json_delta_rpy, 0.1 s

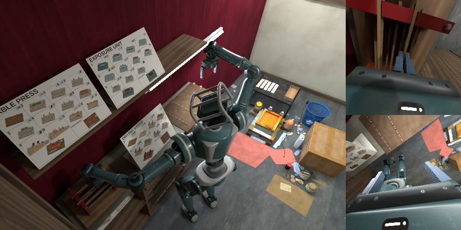R 372 -238 498, 0 0 -100, 0 -100 0, 110. L 234 729 120, 0 0 -100, -95 -30 0, 5. Base. Camera -525 638 1430, 57 -36 -74, -55 -84 -1

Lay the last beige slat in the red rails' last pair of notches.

{"left": {"grip": 0.17}}
